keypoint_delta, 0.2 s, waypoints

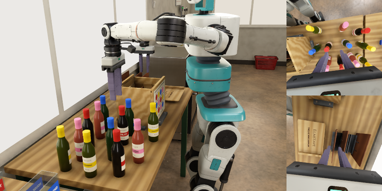R -2 440 1739, 0 100 0, -95 0 31, 32. L -123 362 1032, 0 100 1, -31 1 -95, 50. Base. Camera 614, -1 34 94, 100 3 0

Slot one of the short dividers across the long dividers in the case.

R500535500489500503511500497 L501500499 B500500500
